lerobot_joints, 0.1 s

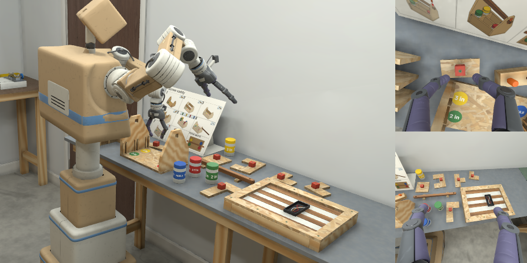R joints 33 113 17 142 -79 17 -122, 322 -435 1280, 68 -7 -73, -4 -100 6, 126, tips 0 -74 146, 0 74 147. L joints 92 8 -118 68 -64 5 -93, 475 175 922, 10 5 -99, 42 -91 0, 44, tips 0 30 146, 0 -30 147. Torso joints 597. Base. Camera -818 -1637 1675, 62 72 -31, 77 -64 7
{"right_j1.pos": 33.4, "right_j2.pos": 113.2, "right_j3.pos": 17.3, "right_j4.pos": 142.0, "right_j5.pos": -79.0, "right_j6.pos": 16.8, "right_j7.pos": -122.0, "right_grip.pos": 100, "right_thumb_x.pos": 0.0, "right_thumb_y.pos": -74.4, "right_thumb_z.pos": 146.1, "right_index_x.pos": 0.0, "right_index_y.pos": 73.6, "right_index_z.pos": 146.7, "left_j1.pos": 91.7, "left_j2.pos": 8.1, "left_j3.pos": -117.9, "left_j4.pos": 67.9, "left_j5.pos": -64.2, "left_j6.pos": 5.1, "left_j7.pos": -93.2, "left_grip.pos": 35, "left_thumb_x.pos": 0.0, "left_thumb_y.pos": 30.5, "left_thumb_z.pos": 145.6, "left_index_x.pos": 0.0, "left_index_y.pos": -30.2, "left_index_z.pos": 146.8, "t1.pos": 597.2, "forward.pos": 0.0, "left.pos": 0.0, "turn_left.pos": 0.0}

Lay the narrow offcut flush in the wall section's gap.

{"right_j1.pos": 33.4, "right_j2.pos": 113.2, "right_j3.pos": 17.3, "right_j4.pos": 141.9, "right_j5.pos": -79.0, "right_j6.pos": 16.8, "right_j7.pos": -122.0, "right_grip.pos": 100, "right_thumb_x.pos": 0.0, "right_thumb_y.pos": -74.4, "right_thumb_z.pos": 146.1, "right_index_x.pos": 0.0, "right_index_y.pos": 73.6, "right_index_z.pos": 146.8, "left_j1.pos": 90.6, "left_j2.pos": 7.8, "left_j3.pos": -118.4, "left_j4.pos": 66.7, "left_j5.pos": -63.3, "left_j6.pos": 4.8, "left_j7.pos": -93.8, "left_grip.pos": 35, "left_thumb_x.pos": 0.0, "left_thumb_y.pos": 30.0, "left_thumb_z.pos": 145.3, "left_index_x.pos": 0.0, "left_index_y.pos": -29.8, "left_index_z.pos": 146.1, "t1.pos": 597.2, "forward.pos": 0.0, "left.pos": 0.0, "turn_left.pos": 0.0}
